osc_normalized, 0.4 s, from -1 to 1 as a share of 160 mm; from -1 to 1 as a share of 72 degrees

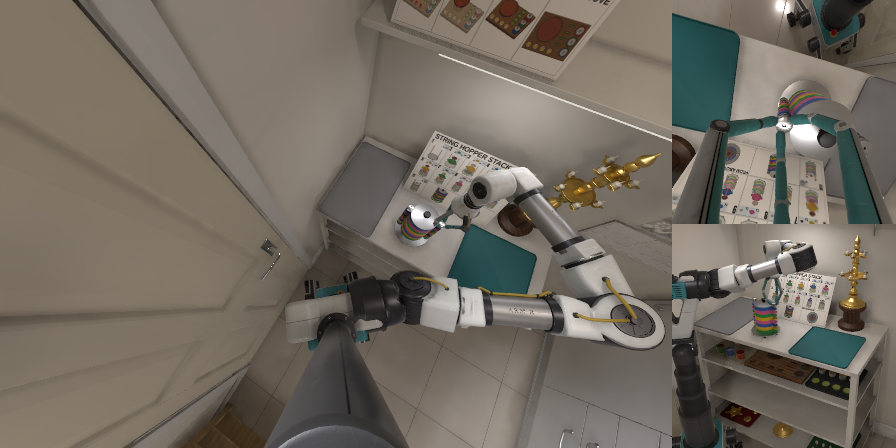R 265 -477 197, 0 0 -100, 82 57 0, 19, tips 0 -17 199, 16 8 199, -14 2 197. Base. Camera 44 -21 1024, 33 -5 -94, -17 -99 -1

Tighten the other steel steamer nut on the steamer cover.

[-0.009, 0.000, 0.002, 0.000, 0.002, -0.060, 0.97, 0.000, -0.037, 0.015, 0.030, 0.001, 0.011, 0.001, 0.086, 0.023, 0.000, 0.000, 0.000]
